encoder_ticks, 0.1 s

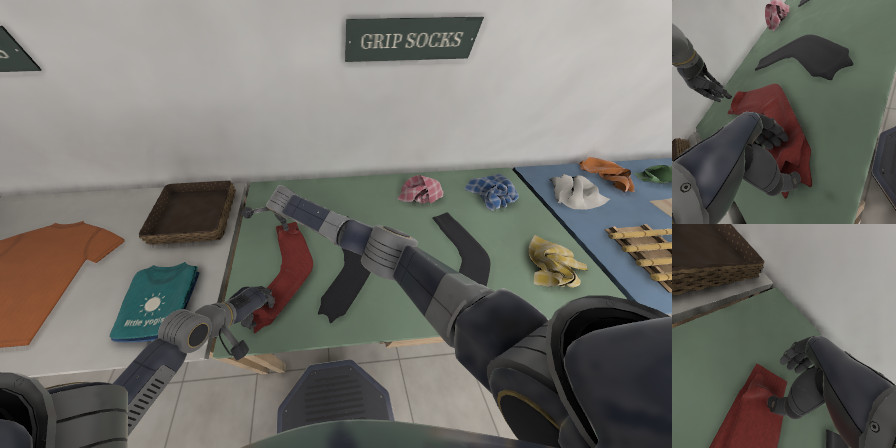R joints -19 60 -56 32 21 -52 45, 635 118 858, 0 0 -100, 98 19 0, 52, tips 15 13 124, 21 81 126, 4 80 125, -13 81 122, -28 83 109. L joints -67 -45 45 114 42 -43 -18, 327 184 816, 1 -1 -100, -78 63 -2, 51, tips 15 -13 124, 21 -79 125, 4 -79 125, -12 -80 121, -27 -83 109. Torso joints 638. Base. Camera 107 -7 1492, 61 -7 -79, -12 -99 0
1831,2734,1414,2413,2287,1460,2562,52,15,13,124,21,81,126,4,80,125,-13,81,122,-28,83,109,1283,1535,2559,3344,2521,1557,1843,51,15,-13,124,21,-79,125,4,-79,125,-12,-80,121,-27,-83,109,638,0,0,2048

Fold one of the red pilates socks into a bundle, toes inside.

1831,2734,1414,2413,2287,1459,2562,52,15,12,125,21,81,126,4,80,126,-13,81,122,-28,83,109,1279,1541,2561,3339,2515,1549,1846,41,15,-18,124,21,-75,125,4,-74,125,-12,-76,121,-27,-77,109,638,0,0,2048
